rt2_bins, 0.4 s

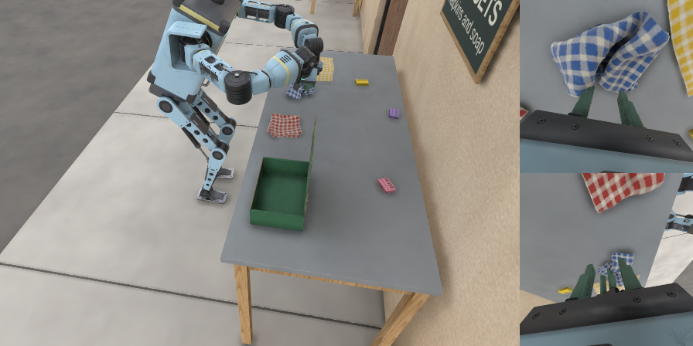R 534 -185 138, 1 43 -90, -100 2 0, 43. L 564 -22 53, 0 0 -100, 69 73 0, 43. Base. Camera 554 -1558 973, -11 69 -71, 99 15 0

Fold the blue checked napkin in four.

0 128 128 128 128 128 128 156 128 129 112 128 128 128 161 128 128 128
